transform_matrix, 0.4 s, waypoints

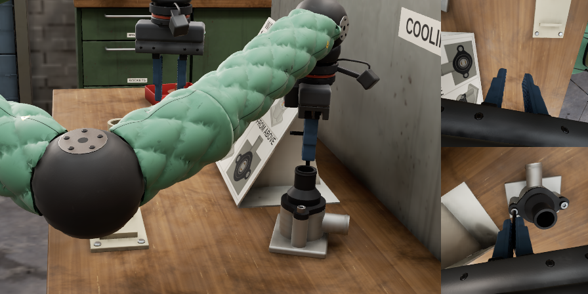R 804 -354 135, 0 0 -100, -34 -94 0, 6. L 599 -220 203, 0 0 -100, -96 26 0, 26. Base. Camera 367 -1386 543, 25 90 -34, 97 -26 4
right matrix: 0.940 -0.341 0.001 0.804 -0.341 -0.940 0.004 -0.354 -0.001 -0.004 -1.000 0.135; gripper: 0.006
left matrix: -0.264 -0.964 -0.004 0.599 -0.964 0.264 0.001 -0.220 0.000 0.004 -1.000 0.203; gripper: 0.026
base: 0.000 0.000 0.000

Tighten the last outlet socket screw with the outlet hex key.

right matrix: 0.790 -0.613 0.002 0.804 -0.613 -0.790 -0.002 -0.355 0.003 0.000 -1.000 0.134; gripper: 0.000
left matrix: -0.264 -0.964 -0.005 0.599 -0.964 0.264 0.001 -0.220 0.000 0.005 -1.000 0.203
base: 0.000 0.000 -0.001
